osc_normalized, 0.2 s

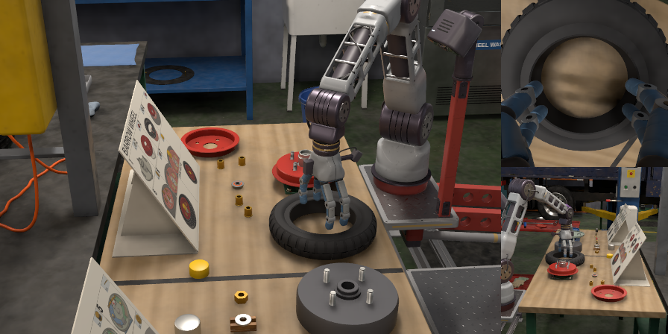R 624 421 65, 0 0 -100, -35 94 0, 104, tips 18 -60 146, 18 60 147, -18 60 147, -18 -60 147. Base. Camera 869 1739 866, -5 -89 -46, -100 6 -1

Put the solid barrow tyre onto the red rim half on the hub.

[0.000, 0.001, -0.090, 0.005, 0.003, 0.000, -0.65, 0.000, 0.000, 0.000, 0.000, 0.000, 0.000, 0.000, 0.000, 0.000, 0.000, 0.000, 0.000, 0.000, 0.000, 0.000]
